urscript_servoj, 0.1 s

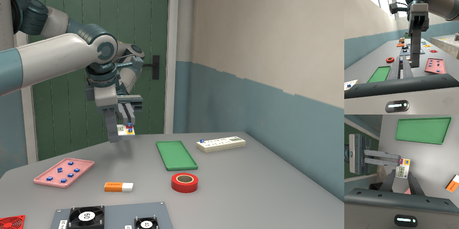R joints 66 13 -65 88 -96 88 25, 584 85 83, -18 41 -89, 64 -64 -42, 44. L joints 53 59 -89 122 -55 -24 -65, 604 128 107, 71 -70 -10, -70 -71 0, 9. Torso joints 727. Camera 1075 -509 332, -45 86 -25, 88 47 4
servoj([1.1528, 0.2274, -1.1304, 1.5296, -1.6751, 1.5418, 0.4406]) # right
rq_move(167) # right
servoj([0.9265, 1.0326, -1.5591, 2.1268, -0.9529, -0.4252, -1.1279]) # left
rq_move(237) # left
set_torso([0.727])

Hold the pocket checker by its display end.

servoj([1.1525, 0.2288, -1.1298, 1.5314, -1.6764, 1.5411, 0.4429]) # right
rq_move(187) # right
servoj([0.9258, 1.0320, -1.5583, 2.1258, -0.9533, -0.4245, -1.1263]) # left
rq_move(208) # left
